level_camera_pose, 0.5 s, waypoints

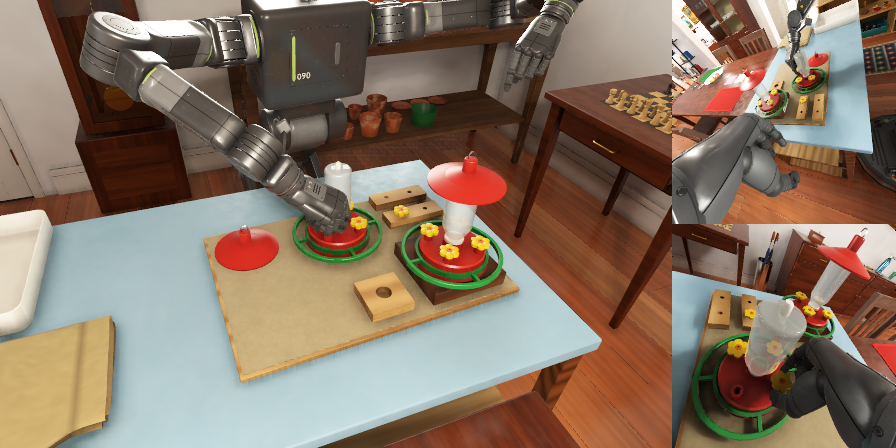R -10 536 685, 6 97 24, 99 -2 -17, 16, tips 17 26 124, 16 68 125, 6 45 63, -10 43 56, -22 42 51. L 393 353 978, -15 98 10, 55 0 83, 26, tips 15 -18 124, 15 -76 126, 6 -44 74, -10 -40 66, -21 -39 59. Base. Camera 1405, 1 61 79, 100 -1 0
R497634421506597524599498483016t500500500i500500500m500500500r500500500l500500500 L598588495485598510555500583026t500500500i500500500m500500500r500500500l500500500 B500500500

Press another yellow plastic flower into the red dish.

R497635421505597524599499483001t500522494i502480494m500499501l501500500 L598588494485598510555500583027
